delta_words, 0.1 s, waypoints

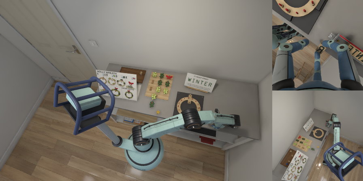R 408 1328 363, -26 94 23, 93 31 -21, 39, tips 0 -35 146, 21 11 147, -20 11 147. Base. Camera 2266, -15 87 47, 99 17 0

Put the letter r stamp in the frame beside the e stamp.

R left 1 close 15t500500500i491499497m510498497 B500488500
